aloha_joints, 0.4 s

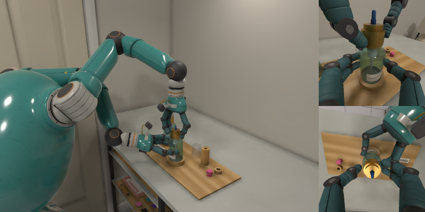R joints 150 11 115 124 66 72 5, 354 -431 138, -1 1 -100, 17 99 1, 46, tips 0 -32 145, 12 31 147, -12 31 146. L joints 140 -21 -110 75 -164 61 40, 352 -428 73, 62 -75 -23, -77 -64 -1, 50, tips 0 33 145, 12 -33 146, -12 -34 146. Torso joints 384. Camera -326 -880 533, 75 57 -33, 61 -80 -1
[2.440, -0.366, -1.927, 1.311, -2.858, 1.070, 0.697, 0.39, 0.000, 0.033, 0.145, 0.012, -0.033, 0.146, -0.012, -0.034, 0.146, 2.616, 0.200, 2.002, 2.156, 1.154, 1.257, 0.079, 0.36, 0.000, -0.032, 0.145, 0.012, 0.031, 0.147, -0.012, 0.031, 0.146, 0.384]

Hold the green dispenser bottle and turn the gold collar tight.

[2.436, -0.368, -1.930, 1.309, -2.860, 1.070, 0.699, 0.28, 0.000, 0.011, 0.139, 0.012, -0.015, 0.143, -0.012, -0.015, 0.143, 2.657, 0.225, 2.046, 2.148, 1.121, 1.199, -0.759, 0.37, 0.000, -0.032, 0.145, 0.012, 0.031, 0.147, -0.012, 0.031, 0.146, 0.385]
